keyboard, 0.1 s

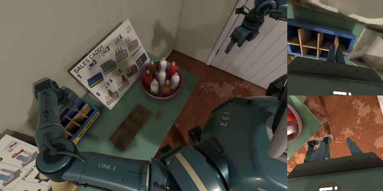R 410 531 513, -1 100 1, 87 0 49, 70. L -386 657 262, 1 100 1, 54 -1 84, 4. Base. Camera 762, -5 89 45, 100 5 0

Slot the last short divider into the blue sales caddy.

L> f10 q1 x4
